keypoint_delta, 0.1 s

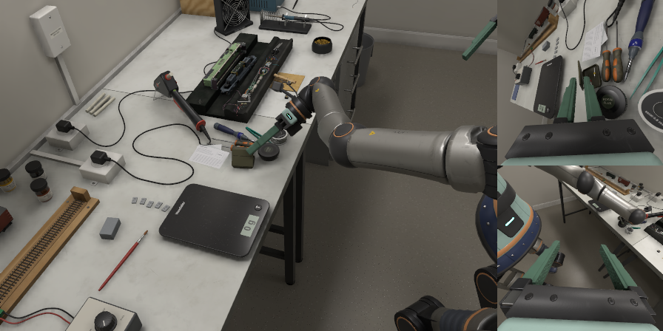R 483 532 863, -70 52 -49, -57 1 82, 80. L -42 748 860, -79 53 -31, 12 62 77, 14. Camera 796, -5 68 73, 100 7 0

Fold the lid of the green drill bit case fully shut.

R500500500 L513483498501504507500506505
